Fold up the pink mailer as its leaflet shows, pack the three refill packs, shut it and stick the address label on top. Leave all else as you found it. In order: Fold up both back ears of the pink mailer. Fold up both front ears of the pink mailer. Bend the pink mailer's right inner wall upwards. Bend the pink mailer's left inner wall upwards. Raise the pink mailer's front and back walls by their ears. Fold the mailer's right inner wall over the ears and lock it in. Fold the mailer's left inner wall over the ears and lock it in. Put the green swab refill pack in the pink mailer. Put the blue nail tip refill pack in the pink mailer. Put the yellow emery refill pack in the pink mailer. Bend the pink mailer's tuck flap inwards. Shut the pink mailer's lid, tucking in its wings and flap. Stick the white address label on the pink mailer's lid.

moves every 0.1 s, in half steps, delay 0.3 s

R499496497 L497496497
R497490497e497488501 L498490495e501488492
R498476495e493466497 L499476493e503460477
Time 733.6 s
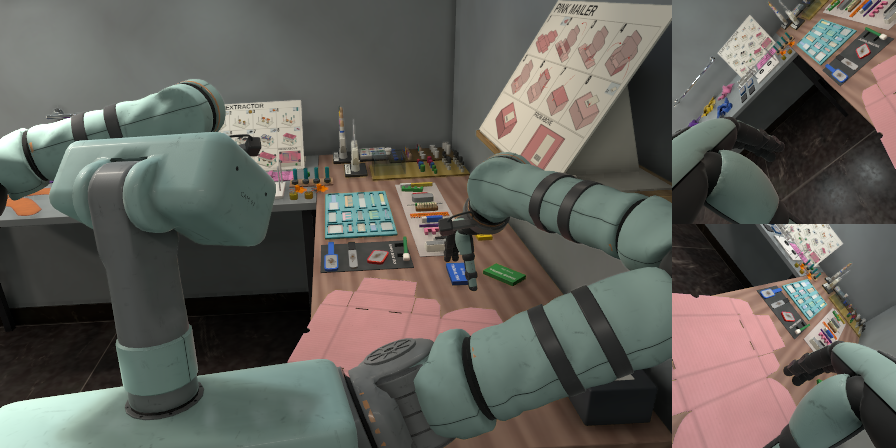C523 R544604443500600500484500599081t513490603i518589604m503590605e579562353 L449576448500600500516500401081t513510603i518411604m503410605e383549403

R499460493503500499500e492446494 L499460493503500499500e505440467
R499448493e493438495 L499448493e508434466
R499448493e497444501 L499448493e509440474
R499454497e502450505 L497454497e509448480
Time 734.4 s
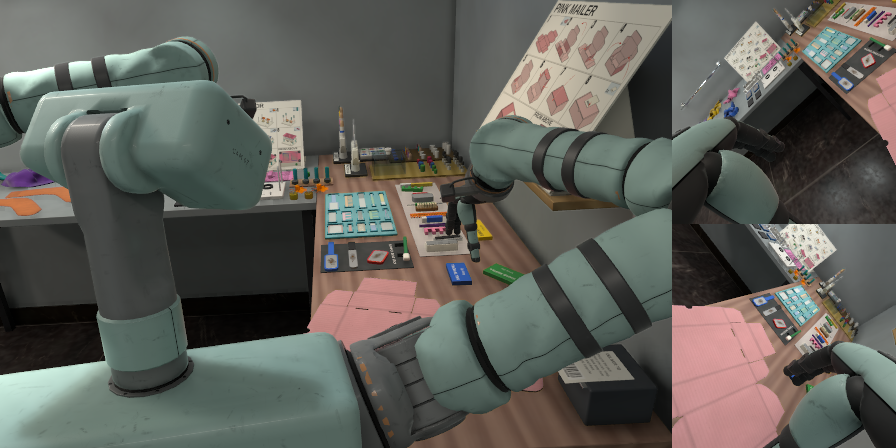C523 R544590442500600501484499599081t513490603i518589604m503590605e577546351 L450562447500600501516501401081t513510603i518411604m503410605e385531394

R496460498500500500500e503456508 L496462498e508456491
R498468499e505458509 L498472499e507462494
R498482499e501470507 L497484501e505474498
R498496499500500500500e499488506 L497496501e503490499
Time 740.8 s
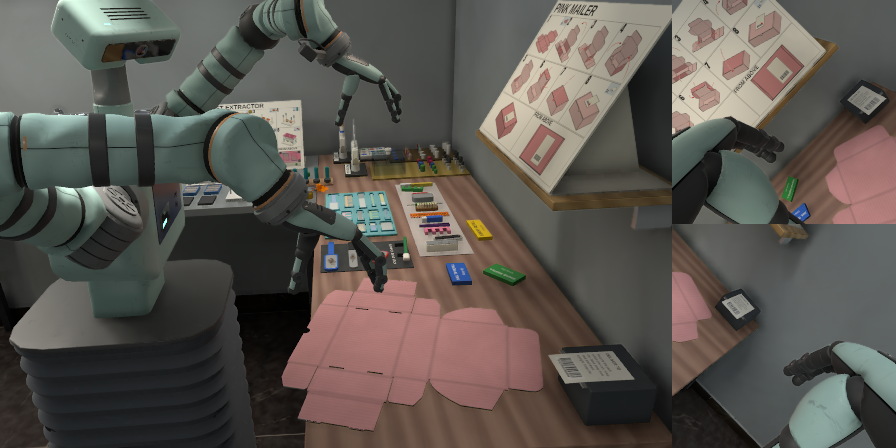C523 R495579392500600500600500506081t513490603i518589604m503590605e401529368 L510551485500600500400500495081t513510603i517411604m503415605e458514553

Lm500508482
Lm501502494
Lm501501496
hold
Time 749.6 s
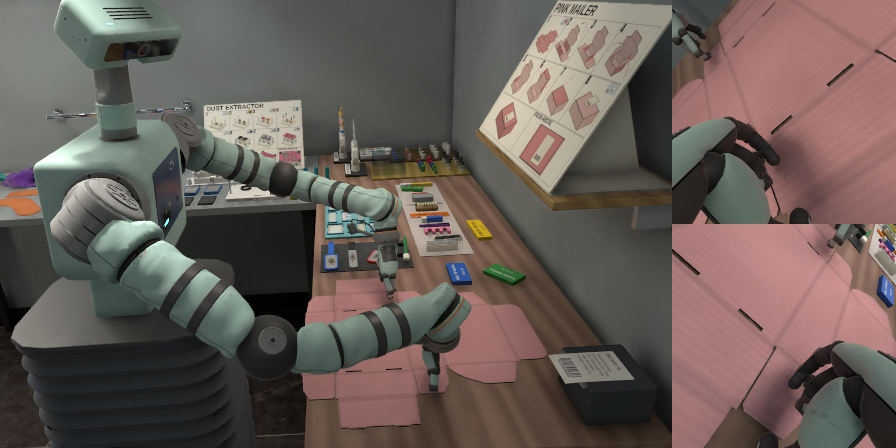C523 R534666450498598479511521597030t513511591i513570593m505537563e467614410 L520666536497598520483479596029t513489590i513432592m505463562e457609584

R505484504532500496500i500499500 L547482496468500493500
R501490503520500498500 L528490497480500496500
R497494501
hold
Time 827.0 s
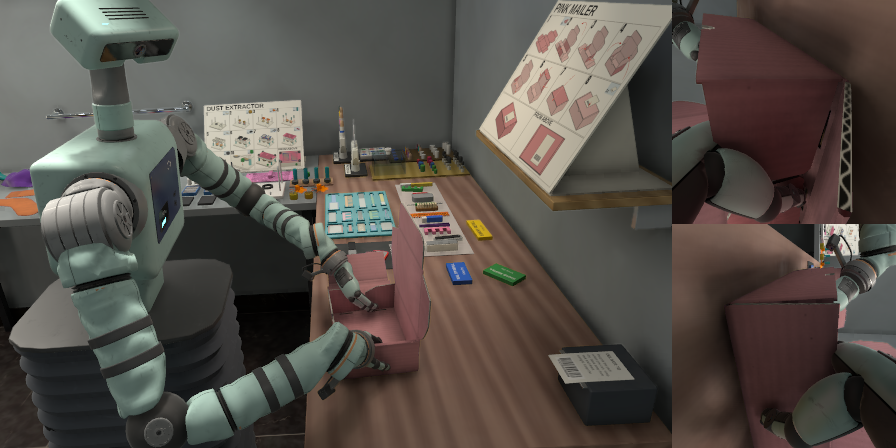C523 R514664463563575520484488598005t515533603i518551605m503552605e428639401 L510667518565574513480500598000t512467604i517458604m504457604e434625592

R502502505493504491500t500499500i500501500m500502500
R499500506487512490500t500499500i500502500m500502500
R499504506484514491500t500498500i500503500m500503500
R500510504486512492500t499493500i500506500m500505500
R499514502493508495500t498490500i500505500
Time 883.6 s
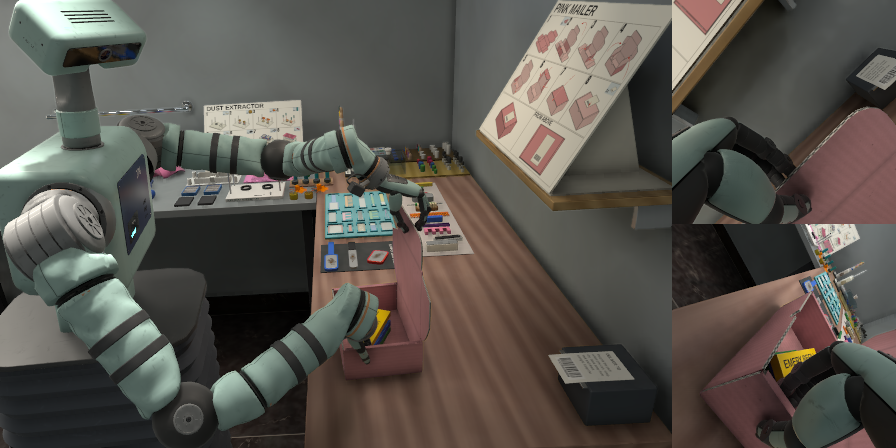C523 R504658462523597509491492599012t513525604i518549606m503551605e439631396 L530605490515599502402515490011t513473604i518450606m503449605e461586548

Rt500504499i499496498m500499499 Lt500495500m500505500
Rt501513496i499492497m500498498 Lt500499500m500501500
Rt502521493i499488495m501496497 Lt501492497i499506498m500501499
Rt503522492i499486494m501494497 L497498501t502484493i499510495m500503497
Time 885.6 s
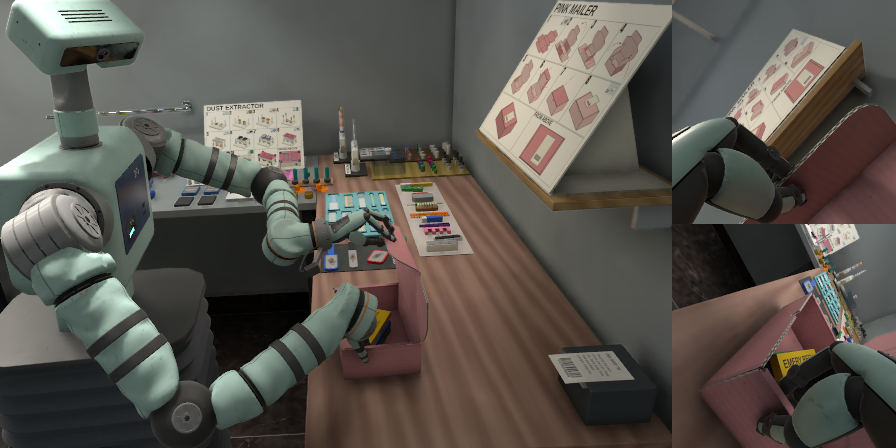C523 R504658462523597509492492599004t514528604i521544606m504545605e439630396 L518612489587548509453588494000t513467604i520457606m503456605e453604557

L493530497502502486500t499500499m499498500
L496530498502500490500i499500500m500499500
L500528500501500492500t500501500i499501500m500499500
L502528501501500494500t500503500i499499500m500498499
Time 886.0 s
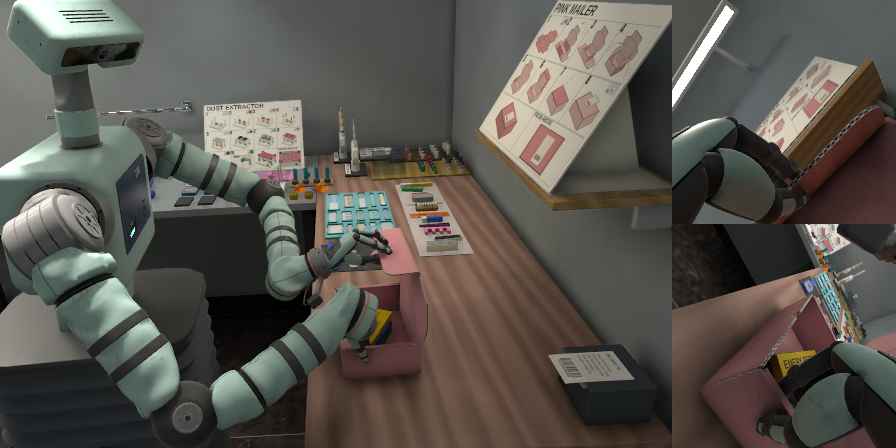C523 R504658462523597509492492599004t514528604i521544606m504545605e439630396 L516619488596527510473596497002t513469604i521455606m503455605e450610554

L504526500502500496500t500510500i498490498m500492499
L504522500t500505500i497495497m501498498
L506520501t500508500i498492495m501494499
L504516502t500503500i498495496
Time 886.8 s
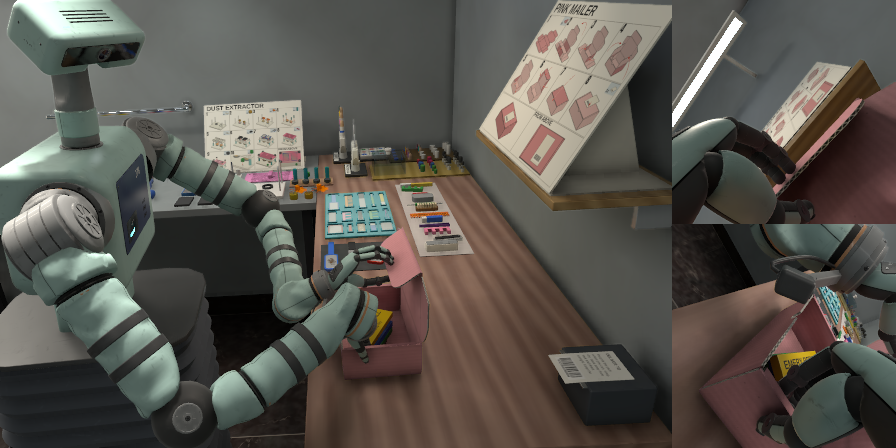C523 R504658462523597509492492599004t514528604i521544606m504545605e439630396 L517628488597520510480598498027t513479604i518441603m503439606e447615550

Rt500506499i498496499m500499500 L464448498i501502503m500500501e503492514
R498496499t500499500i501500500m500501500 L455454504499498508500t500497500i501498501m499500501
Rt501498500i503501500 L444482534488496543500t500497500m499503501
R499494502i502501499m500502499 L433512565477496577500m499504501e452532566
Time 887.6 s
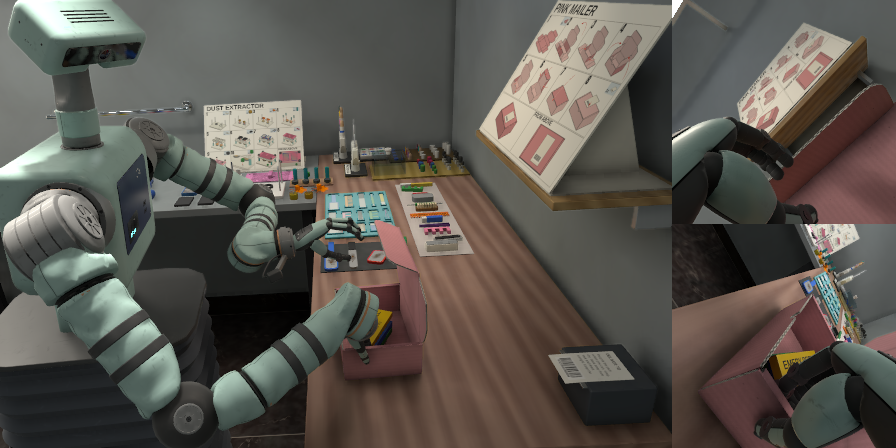C523 R504657462523597509491492599009t514525605i522546606m504547604e439630396 L498618496579561507440579486036t513483605i518433605m503436605e443616563

R526446465514528519500t499497500i498508500m500508500 L455526579465484570500i500505500m500502500e422564473
R538470453519538526500i497503500 L480520576462488562500t500497500i500503500
R543486447522544529500 L524506571458500541500t501488498i499508499m500504499e477510508
R544494443521546531500 L565492565456508520500t499500500i500501500m500501500e500482541
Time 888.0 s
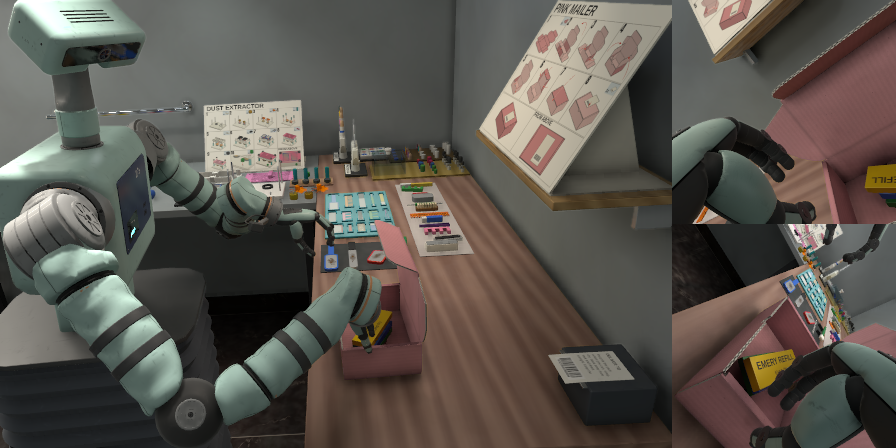C523 R506647459519597512500488599029t513517605i521559606m504558605e442627393 L482626514534594491410529466031t513481604i518435605m503438605e424630568

R546496444523548532500 L590480563456514507500t499505500e514472539
R543492447524550530500 L604474562456518501500i500498501e526472520
R534482456522548529500 L608476558457520494500m500499500e539476501
R525472467521548531500 L609478545459520489500e550476485
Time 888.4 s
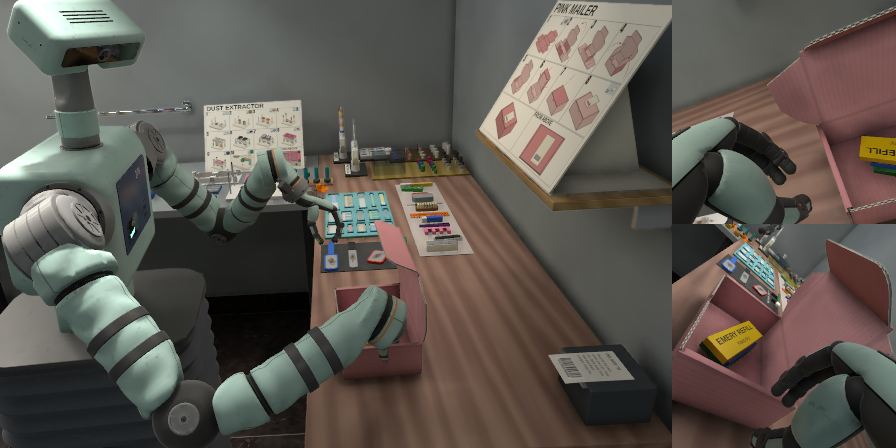C523 R516644447502597525537477590031t513518604i518561606m504561605e443624389 L489626528507592461406492466023t513476604i518441605m503441605e418633570

R515458485523548532500 L611488526469516480500e554482465
R509448500523546532500e499496493 L603498508479510473500
R505442504522546534500 L564504499489504480500
R504440506523548532500 L520502498
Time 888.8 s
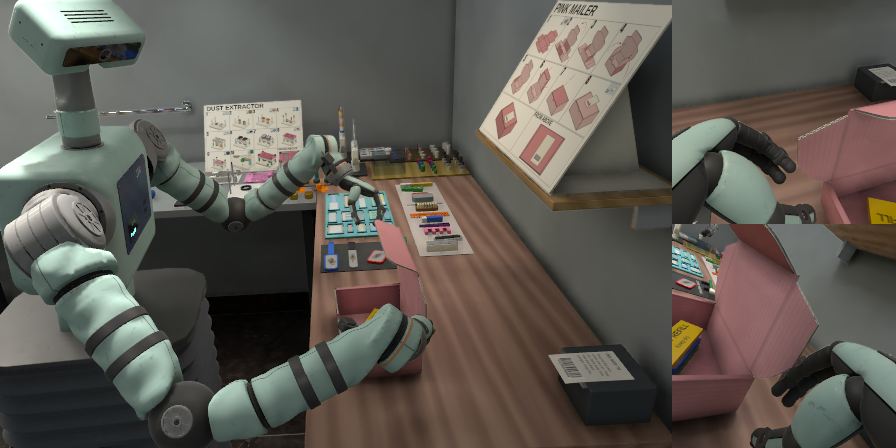C523 R523640440491590543573476564031t513518604i518561606m504561605e443623386 L513621538502575434402489485030t512482604i517439606m503440605e426627571

R507442509524546530500
R515450515520540528500
R539466526515530522500
R556482533512520514500
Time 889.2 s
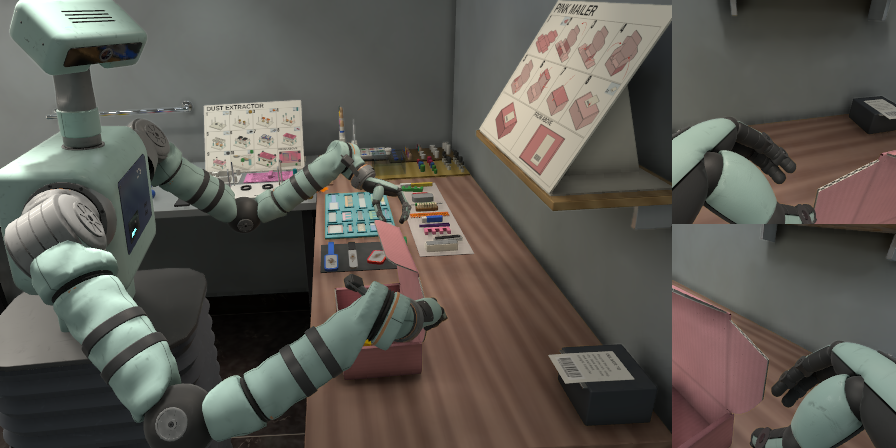C523 R525627441489578561594489531031t513518604i518561606m504561605e442621383 L525621538507569428401498489030t512482604i517439606m503439605e433625566

R540492524506510507500
hold
R497498501
hold
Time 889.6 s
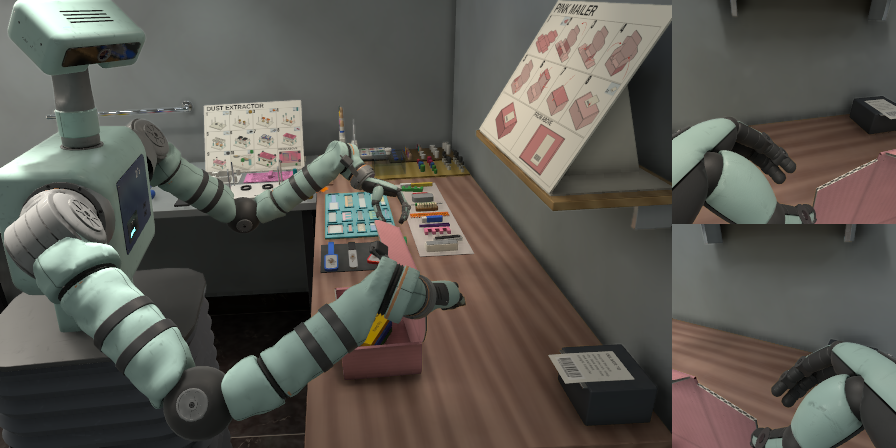C523 R534621447491569571599501511031t513518604i518561606m504561605e449617387 L525621538507569428401499489030t512482604i517439606m503439605e433625565

hold
hold
R502498501
hold
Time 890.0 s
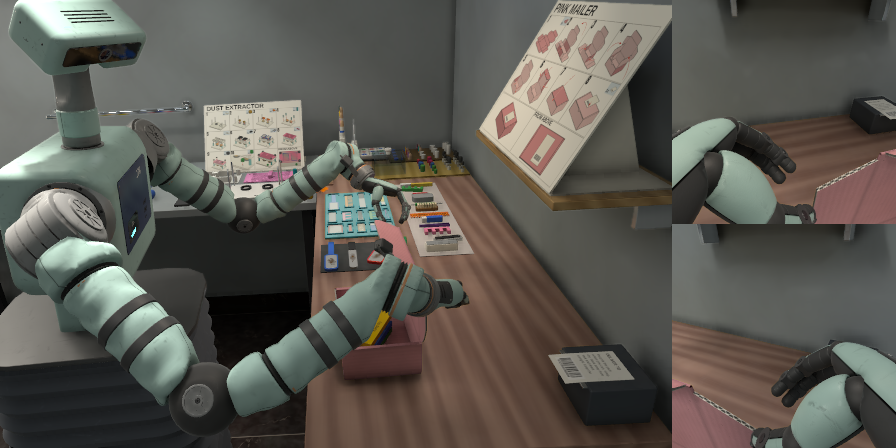C523 R534621447492570571599501510031t513518604i518561606m504561605e450617388 L525621538507569428401499489030t512482604i517439606m503439605e433625565

hold
R497496501
hold
hold
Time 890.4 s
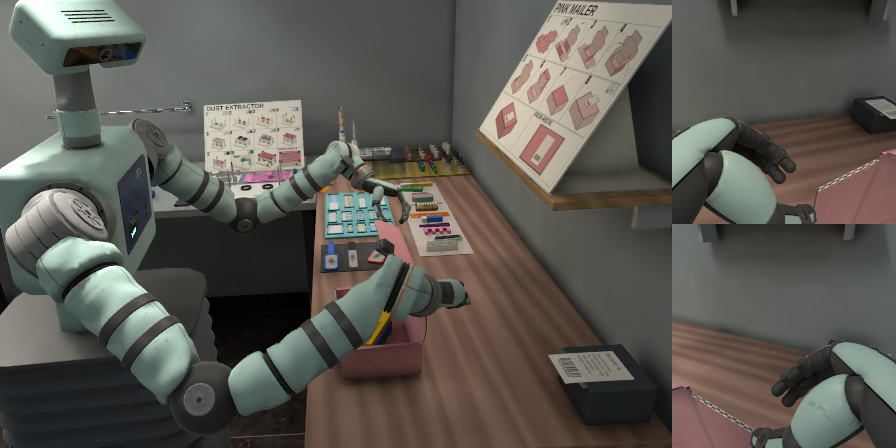C523 R535621447492570571599501511031t513518604i518561606m504561605e450616388 L525621538507569428401499489030t512482604i517439606m503439605e433625565

R486518518501504498500 L506518472501506498500
R476538535502508496500e473542521 L511538444500508496500
R480538535 L507536449500506496500
R491524526t500503500i500496500m499498500 L501524468t501498500i500504499m500502500
R495512515t500505500i500494500m499496500 L500512485t501496500i500506499m500505500
Ri500494499m500496500 Li500506500
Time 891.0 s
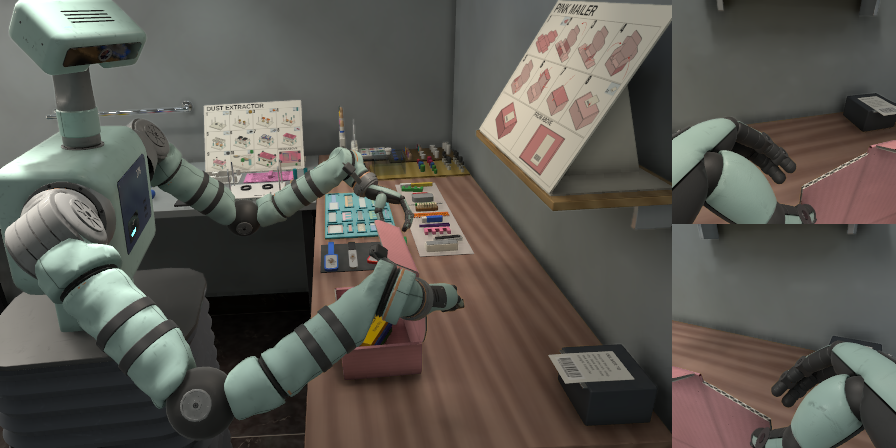C523 R533626451495569572600500507031t513518604i518561606m504561605e447621390 L526626532506569428400500492030t512482604i517439606m503439605e433627562

Rt500504500i500494499m500496500 Lt500496500m500505500
R497496501t499504500i500495500m500496500 Li500504500m500505500
Rm500496500 Lt500497500i500505500m500505500
Rt500504500i500496500m500495500 Lt500497500i500505500m500505500
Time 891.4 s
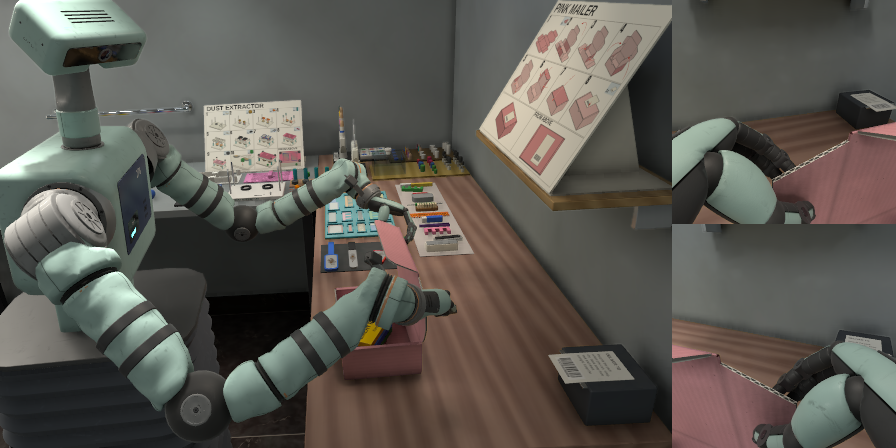C523 R532630455495569572600500507023t513521604i518556605m503558605e446623392 L527630528506569428400501493023t513479604i517444605m503443605e433628559

Rt500504500i500495500m500495500 Lt500497500i500505500m500505500
Rt500504500i500495500m500495500 Lt500497500i500505500m500505500
Rt500504500i500495500m500495500 Lt500497500i500505500m500505500
Rt500504500i499494500m500495500 Lt500496500i500506500m500505500
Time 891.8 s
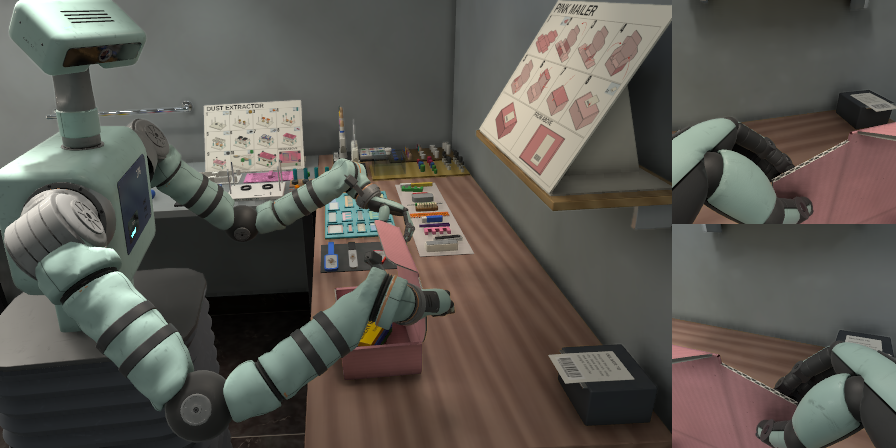C523 R532630455495569572600500507014t513525604i518551605m503553605e446623393 L527630528506569428400501493014t513476604i517449605m503449605e433628559

Rt500504500m500495500 Lt500496500m500505500
Rt500505500m500495500 Lt500496500
Rt500504498i500496498m500500499
Rt501511496i499491496m500498498 Lt500494498i500506498m500502498
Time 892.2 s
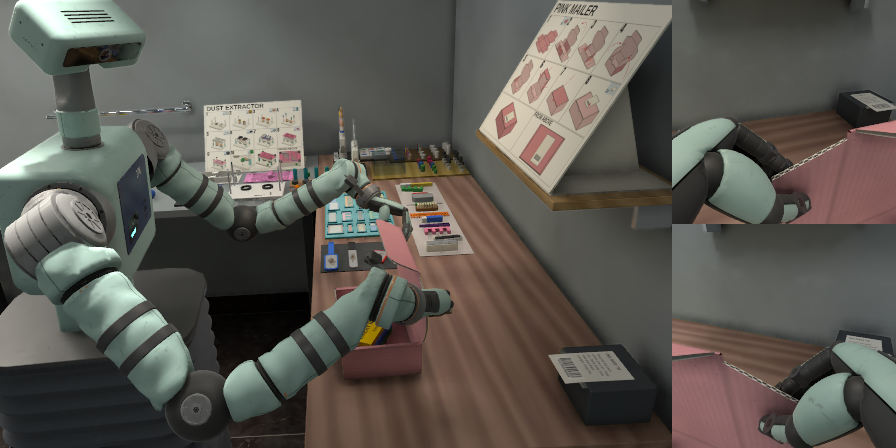C523 R532630455495569572600500507003t513530604i518545606m503547605e446623393 L527630528506569428400501493005t513472604i517455606m503455605e433628559

Rt502517492i499488494m501496497 Lt501487495i499510496m500504497
R496496500498504499500t502518492i499488494 L496498500500496500500t502482492i499513494m501506496
R489496500498520499500i499487495m500495498 L489498500500480500500t502483493
R483498499500538500500t502517493 L483498499500462500500t502483493i500513494m501506497
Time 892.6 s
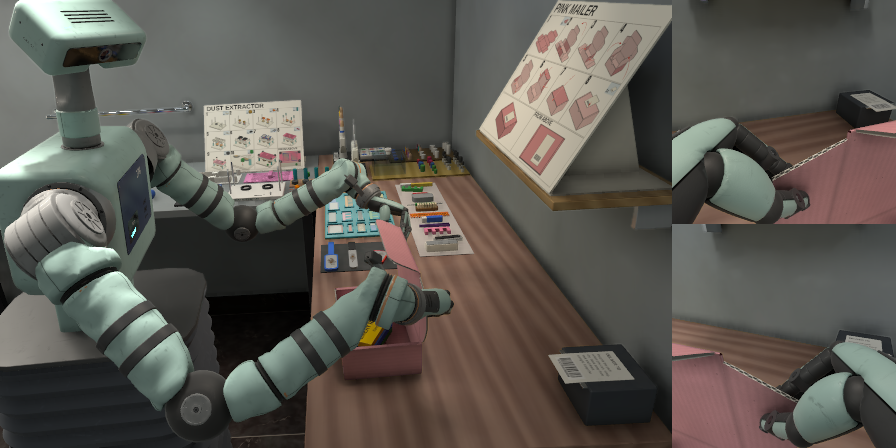C523 R532630455495569572600500507000t513531604i518543605m503544605e446623393 L527630528506569428400501493000t513470604i518458606m503457606e433628559

R476498500501548498500 L475498498500450500500e458536477
R472498503501554498500i498487494m501494497 L472498494500444500500e455532487
R470498509500558500500 L470498489500442500500e463524495
R469498515500558500500 L470498483500444500500i500512495m499508496e473518493
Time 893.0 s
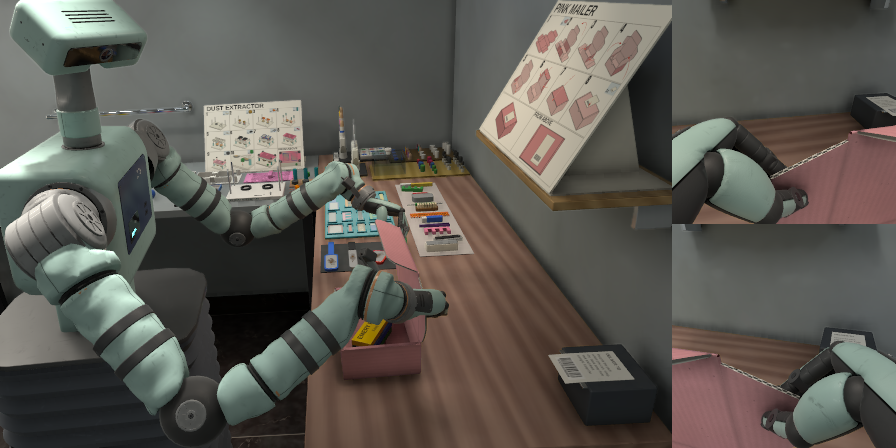C523 R530630455506570572600500492000t513533604i519542606m503544605e443627393 L526630527516569430402501478000t513469604i515459605m504458605e429632557

R471500522502554501500 L474498475498448499500e484514478
R470500529502550501500e482522573 L476498470498450499500t504484494m500510495e494510465
R474500535500546500500t507515495i502486494m500491496e498506556 L479500463498454499500e505504459
R480500537500544500500e508498551 L485498459498456499500e515500456
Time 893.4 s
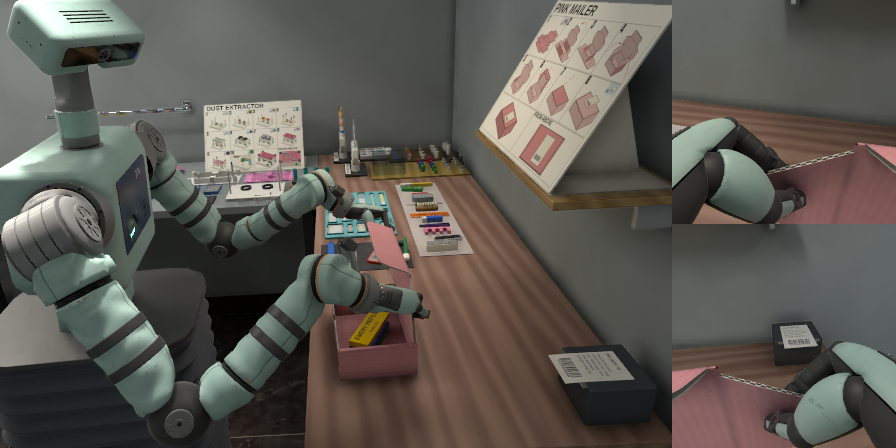C523 R525630455536569563587499452000t509533603i514542605m504545605e434637404 L520630526544570443420501440000t511468603i516459605m504456606e420637555

R486500538500540500500e513494556 L491498459500460500500m501505497e523494458
R492498538500536500500t503516493m500494496e510494568 L494498463500464500500e527490457
R495496537500528500500i497486494m500497498 L499498467500472500500e522490455
R495496531500518500500 L502498470500480500500e516492457
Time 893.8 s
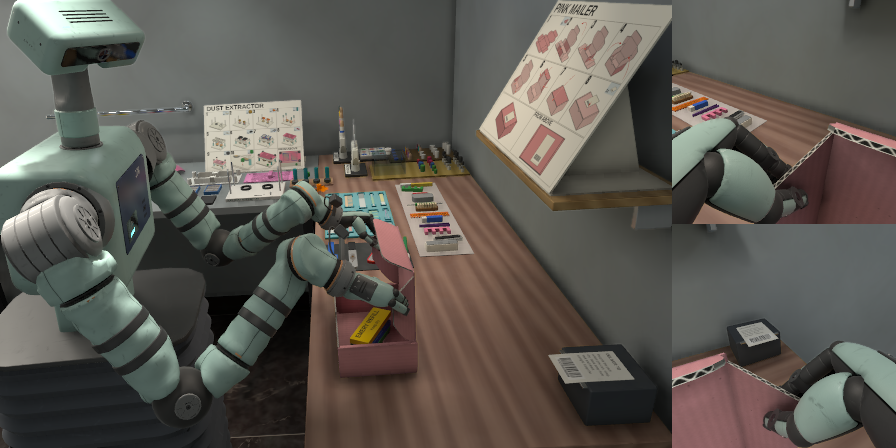C523 R521630460556569546564499423000t513533604i519544606m504544605e432639417 L517630521562569462447500415000t514470604i517458605m503460604e420639547

R497498523500508500500
Rt496516493i494483493m500498499 L500498485
Lt498485494i499518493
hold
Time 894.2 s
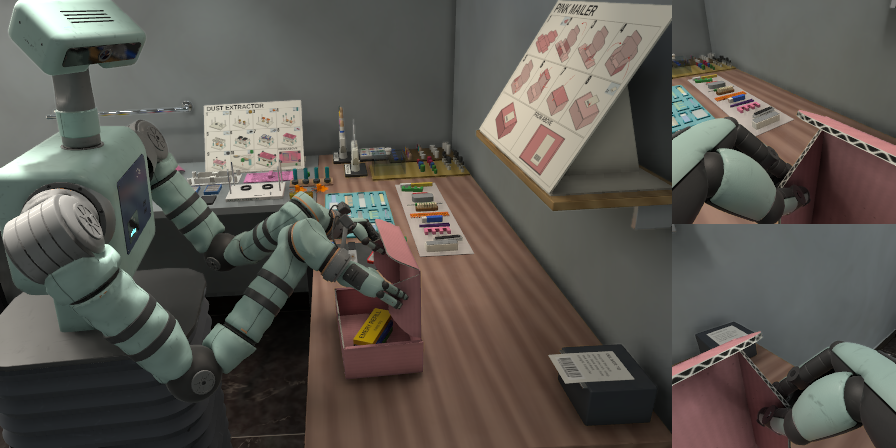C523 R520630465565569532545499410000t518533604i522546607m504542604e433638430 L517630516569569478468501405000t516468604i517455606m504458605e424637538

Rt497514494i497481492m500496498
Lt496485494m500505498
hold
L498498490498504499500
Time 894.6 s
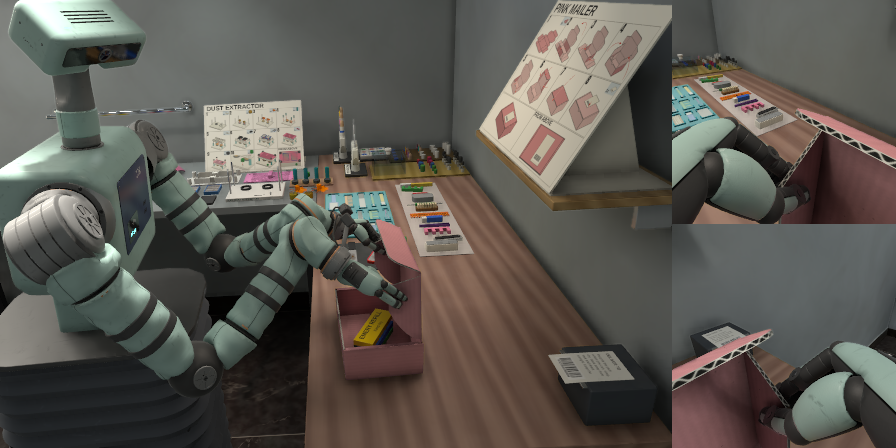C523 R520630466566569530542499409000t516534604i518548607m504544605e433638431 L517630515569569479470502405000t516468604i519455606m504459604e424637537

R491502507502494496500t497513495i499480492 L490502489498502495500
R481510505502492490500 L478510486498502488500
R470518504505492485500 L467518486501502483500
R461528505504494480500 L462526488501502478500
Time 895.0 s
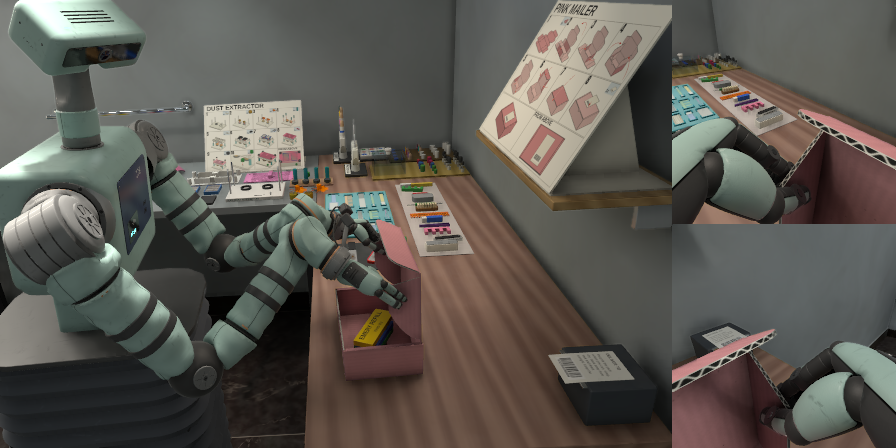C523 R520630466566569530542498409000t516534604i517549607m504544605e433638431 L517630515569569479470501405000t516468604i519455606m504459605e424637537

R460536507502494479500t497513495 L462536488501504478500t495484494i497517493m500504498
R465544506502496479500e468512449 L465542489501504477500e459514545
R468550504503498477500 L470548494501504477500
R472554499505498478500 L472552499499502478500
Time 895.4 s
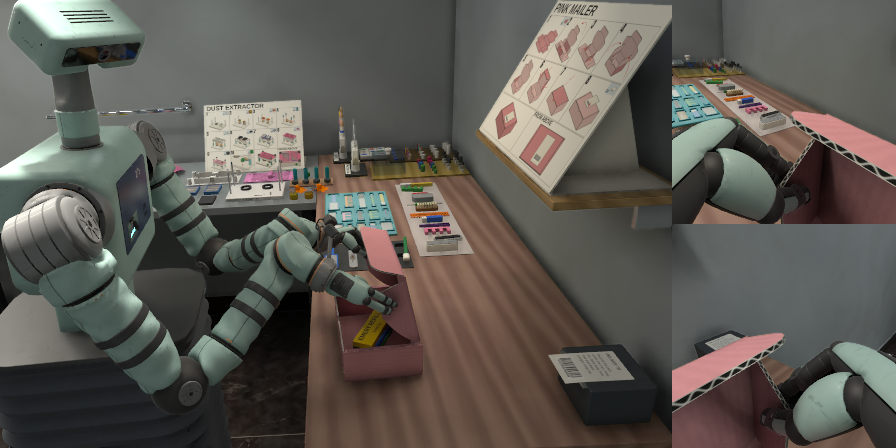C523 R514633465574560532543494410000t515534604i517549607m504544605e426642424 L510633514578560481472506404000t516468604i519455606m504459605e416641540

R478552495504502480500 L476552505498496480500
R485546489505506483500 L482546507497492481500t497487495i499515494m500503498
R490530493504504491500t498514494i499480491m500498499e476506500 L489530506498496488500t499494498i500505498m500501499e476508494
R494512498501500498500 Lt501500500i499498501m500499501
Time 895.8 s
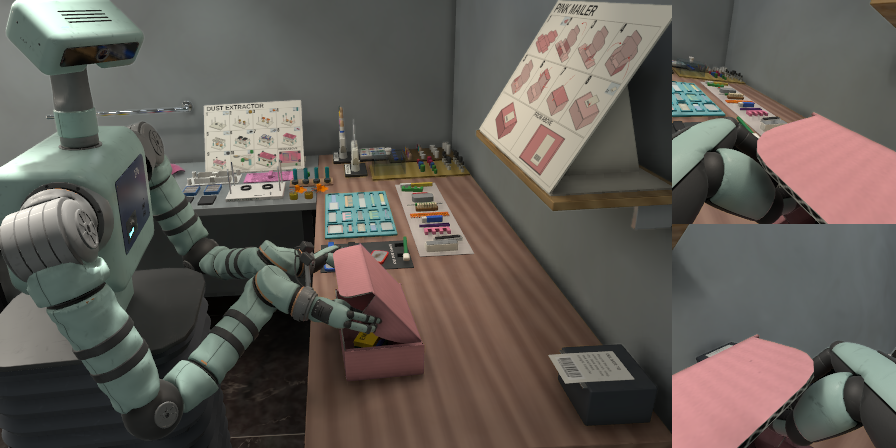C523 R508642464584545532541488410000t514534604i517548607m504544604e419645414 L504642514588545482474512404000t514468604i517455606m504459605e407644548

L498500499500500500500i497496501m500498501
Lt500501500i498497501m500498500
Lt500502499i498498500m500498499
Lt500505500i499496500m500495500
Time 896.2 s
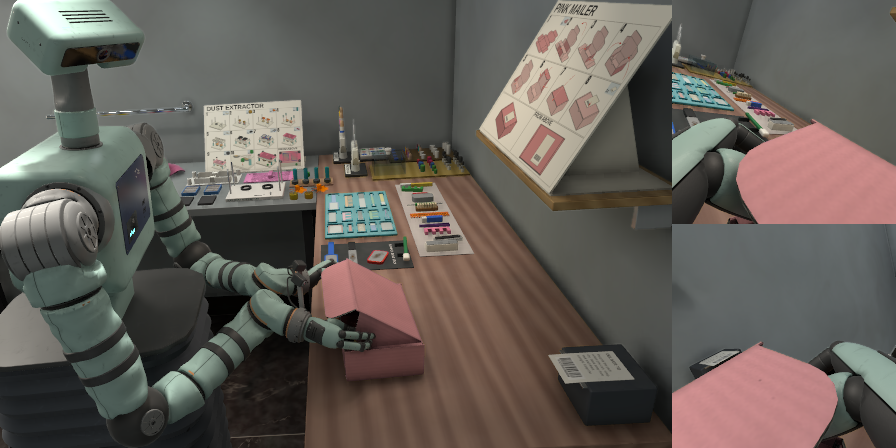C523 R506648462588536530536488408000t512533604i517545606m504543604e414646413 L501649516592536485479513403000t514470604i519456606m503459605e402646548

Rt500516493 Lt499508500i499489499m500487500
L498498499i500489499
Li501492497m500493500
Li501498499m500499500
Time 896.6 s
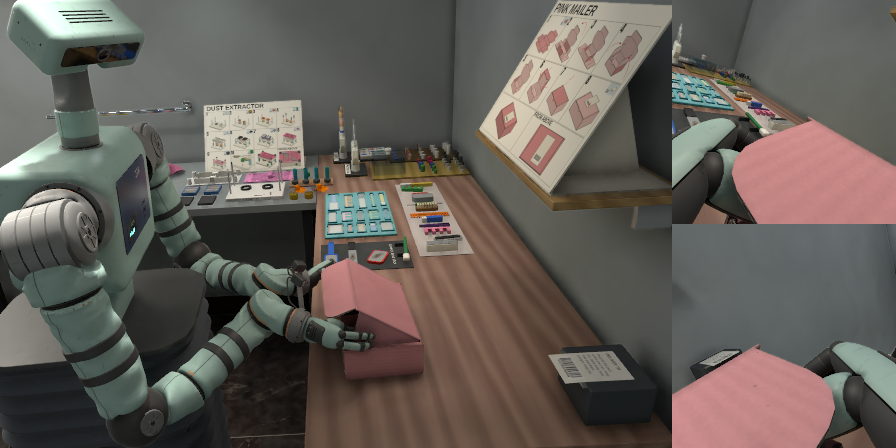C523 R506648462588536530537488408000t512532604i517544606m504543604e414646413 L501649516592536485479513403005t514472604i517453607m503455605e402646548

Lt499500500i501501500
Lt499498500i500502500
L482498501i500502500
L461498500
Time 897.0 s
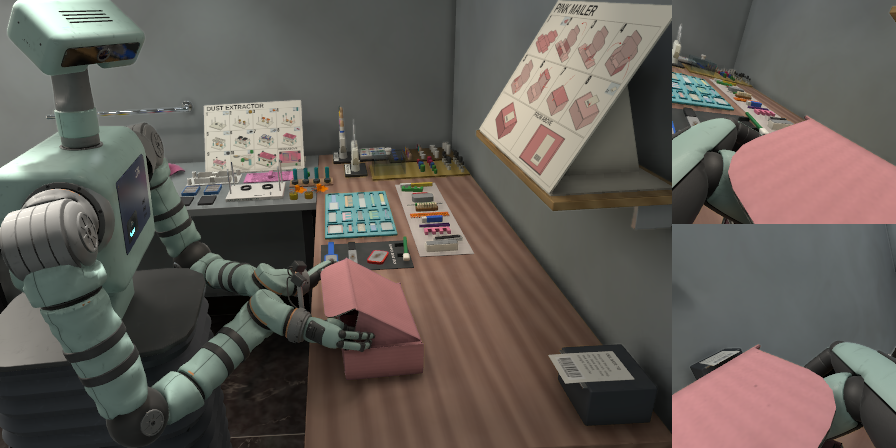C523 R506648462588536530537488408000t512532604i517544606m504543604e414646413 L501649515592536485479513403022t513478604i517443605m503445605e402646548

L438496502
L427490503500502500500t500502500i500498500m500497500
L444476519509516508500t500508500i500492500m500492500e446498540
L471462542521532522500t500513500i500487500m500487500e461490566
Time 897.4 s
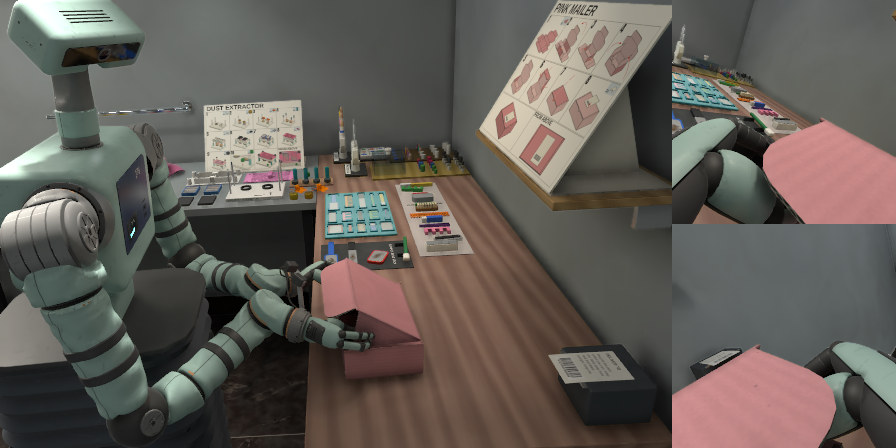C523 R506648462588536530537488408000t512532604i517544606m504543604e414646413 L495649515592537485479513403018t513476604i517445605m503446605e398646548

Rm500499500 L486452546526542526500t500514500i500486500m500486500e483480584
L491448540527544527500e509470591
L501446518530540531500e541470568
L511446490531538533500e569480528
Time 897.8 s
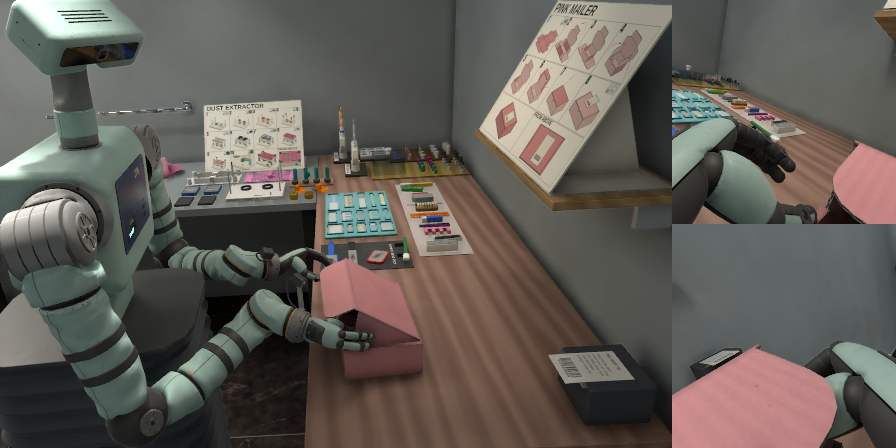C523 R505648462588536530537488408000t512532604i517544606m504543604e414646413 L485644521584548475462519410037t512485604i517436605m503436605e387646557

R501500498500500500500 L518448464532536536500e592492483
L522448449532532538500e607498444
R499500497 L525448443533532540500e613494414
L526450439533532540500e613480401
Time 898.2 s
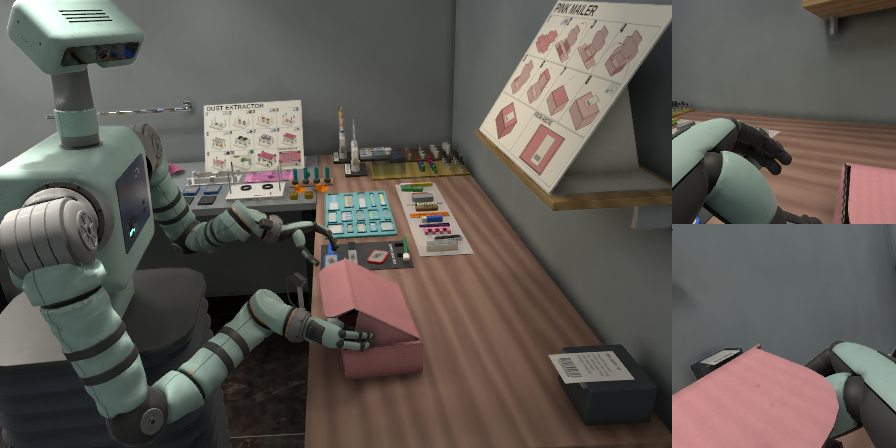C523 R505648463588536530537487408000t512532604i517544606m504543604e414646413 L486633523560573466432524431051t512492604i517429605m503429605e395640570

L528458431531532535500e609464410
L528468425530532532500e601450424
L531482413526532531500e592438444
L535496400523532527500e590422467
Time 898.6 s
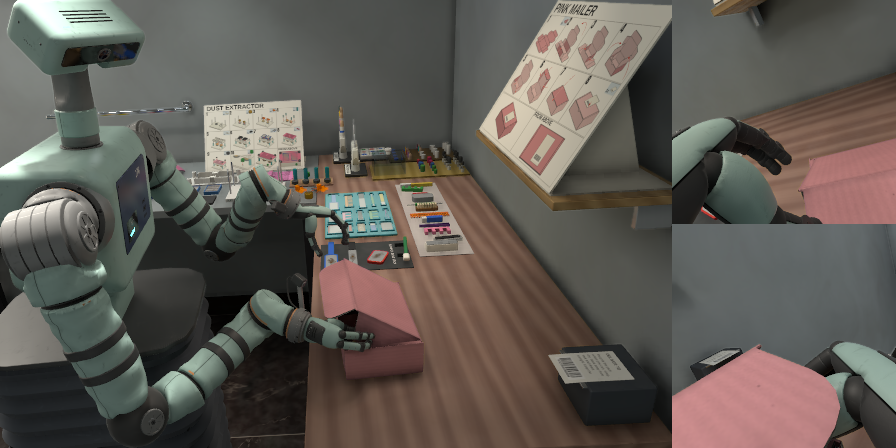C523 R506649462588536530537488408000t512532604i517544606m504543604e414646414 L491623510528593476412515455051t512492604i517429605m503429605e419638554

L537508394520532524500e593404486
L538514397518530523500e589392486
L525510432511520516500e558420488
L508502475e520468498
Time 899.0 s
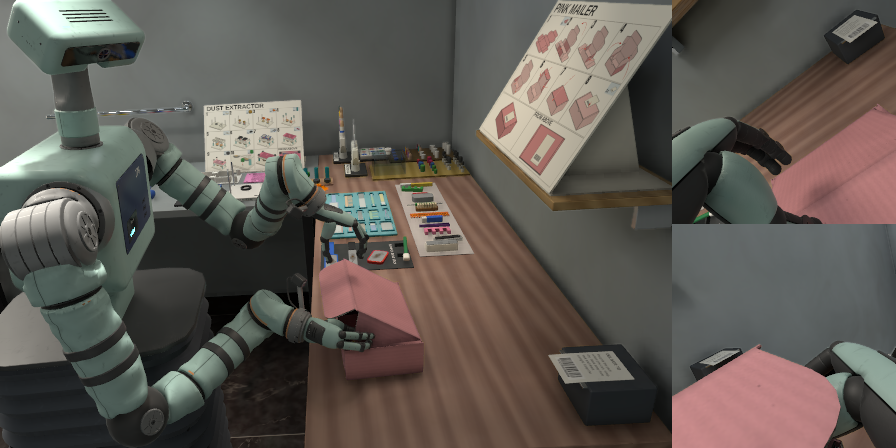C523 R506649462588536530537488408000t512532604i517544606m504543604e414646414 L498621490502600492402500480051t512492604i517429605m503429605e440625541

hold
Rt501517493m499500500
hold
hold
